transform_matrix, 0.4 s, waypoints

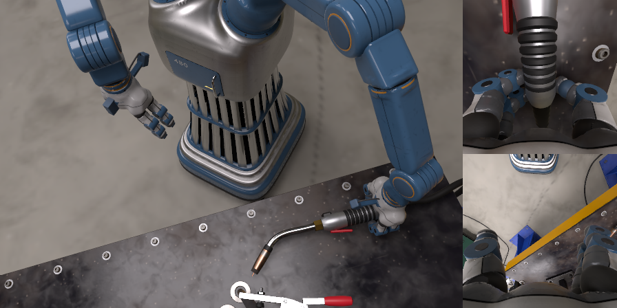R 442 71 247, 0 0 -100, 0 100 0, 115, tips 0 -72 116, 15 70 117, -15 70 117. L 328 608 23, 8 -9 -99, -74 -68 0, 31, tips 0 29 115, 15 -26 116, -15 -23 116. Camera 677 521 976, -31 -28 -91, -50 86 -10
right matrix: -1.000 0.002 -0.001 0.442 0.002 1.000 0.003 0.071 0.001 0.003 -1.000 0.247; gripper: 0.115; thumb: 0.000 -0.072 0.116; index: 0.015 0.070 0.117; middle: -0.015 0.070 0.117
left matrix: 0.672 -0.736 0.080 0.328 -0.730 -0.677 -0.089 0.608 0.120 0.001 -0.993 0.023; gripper: 0.031; thumb: 0.000 0.029 0.115; index: 0.015 -0.026 0.116; middle: -0.015 -0.023 0.116

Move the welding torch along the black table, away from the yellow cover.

right matrix: -0.999 0.051 0.015 0.442 0.053 0.993 0.105 0.085 -0.010 0.106 -0.994 0.240; gripper: 0.091; thumb: 0.000 -0.056 0.116; index: 0.015 0.054 0.117; middle: -0.015 0.054 0.117
left matrix: 0.676 -0.733 0.079 0.320 -0.727 -0.680 -0.092 0.600 0.121 0.005 -0.993 0.071; gripper: 0.016; thumb: 0.000 0.014 0.108; index: 0.015 -0.014 0.111; middle: -0.015 -0.011 0.111
